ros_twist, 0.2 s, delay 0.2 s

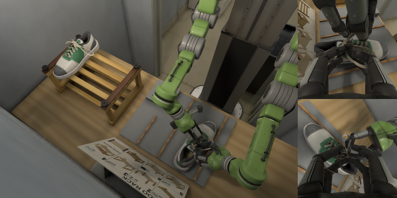R 541 28 161, 2 67 -74, 66 55 51, 19, tips 18 -18 147, 18 18 147, -18 6 145, -18 -5 142. L 564 60 108, -18 -69 -70, -97 26 0, 0, tips 18 5 144, 18 -9 144, -18 -19 146, -18 19 147. Base. Camera 880 50 1024, -39 -30 -87, -55 84 -4

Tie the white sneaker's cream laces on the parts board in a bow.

right_twist: {linear: {x: -0.007, y: -0.021, z: -0.010}, angular: {x: 0.12, y: 0.28, z: -0.50}}
right_gripper: {position: 0.019}
right_thumb: {thumb_x: 0.000, thumb_y: 0.000, thumb_z: 0.000}
right_index: {index_x: 0.000, index_y: 0.000, index_z: 0.000}
right_middle: {middle_x: 0.000, middle_y: 0.000, middle_z: 0.000}
right_ring: {ring_x: 0.000, ring_y: 0.000, ring_z: 0.000}
left_twist: {linear: {x: 0.000, y: 0.000, z: 0.000}, angular: {x: 0.00, y: 0.00, z: 0.00}}
left_gripper: {position: 0.000}
left_thumb: {thumb_x: 0.000, thumb_y: 0.000, thumb_z: 0.000}
left_index: {index_x: 0.000, index_y: 0.000, index_z: 0.000}
left_middle: {middle_x: 0.000, middle_y: 0.000, middle_z: 0.000}
left_ring: {ring_x: 0.000, ring_y: 0.000, ring_z: 0.000}
cmd_vel: {linear: {x: 0.000, y: 0.000}, angular: {z: 0.00}}
